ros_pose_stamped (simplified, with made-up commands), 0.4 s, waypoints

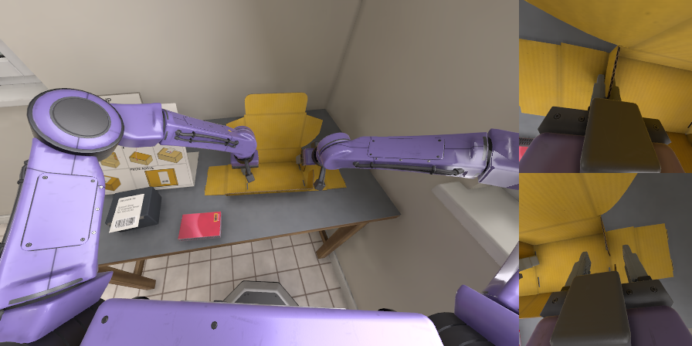R 562 -158 99, 61 8 -79, 11 -99 -1, 61. L 565 74 18, 25 3 -97, 11 -99 0, 7. Base. Camera 123 3 565, 62 2 -78, 4 -100 0
right_pose: {position: {x: 0.5616, y: -0.1578, z: 0.0989}, orientation: {x: -0.945, y: -0.052, z: -0.323, w: 0.024}}
right_gripper: {position: 0.0607}
left_pose: {position: {x: 0.5650, y: 0.0741, z: 0.0181}, orientation: {x: -0.990, y: -0.055, z: -0.127, w: 0.007}}
left_gripper: {position: 0.0068}
base: {forward: 0.0000, left: 0.0000, turn_left: 0.000}

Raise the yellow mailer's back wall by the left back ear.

right_pose: {position: {x: 0.5587, y: -0.1649, z: 0.0478}, orientation: {x: -0.938, y: -0.051, z: -0.341, w: 0.019}}
right_gripper: {position: 0.0577}
left_pose: {position: {x: 0.5663, y: 0.0752, z: 0.0119}, orientation: {x: -0.991, y: -0.055, z: -0.121, w: 0.008}}
left_gripper: {position: 0.0062}
